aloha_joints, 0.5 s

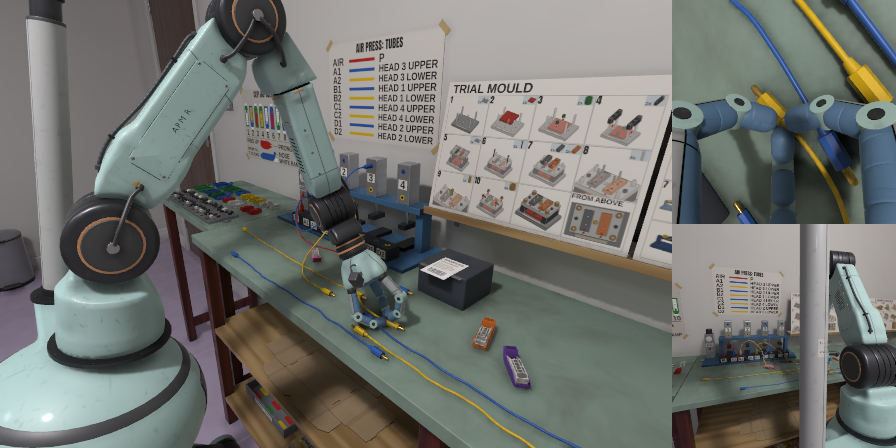R joints 9 23 130 -82 28 -34, 363 -188 7, 12 -52 -85, -19 83 -53, 7, tips 0 -14 131, 9 4 131, -10 4 131. Torso joints 202. Base. Camera -111 -610 438, 60 73 -34, 77 -64 -2
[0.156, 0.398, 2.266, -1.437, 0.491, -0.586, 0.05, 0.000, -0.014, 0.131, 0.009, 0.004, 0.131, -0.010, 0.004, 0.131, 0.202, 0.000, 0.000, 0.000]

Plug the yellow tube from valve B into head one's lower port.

[0.158, 0.332, 2.268, -1.328, 0.502, -0.712, 0.00, 0.000, -0.009, 0.129, 0.000, 0.000, 0.127, -0.002, 0.001, 0.127, 0.202, 0.000, 0.000, 0.000]
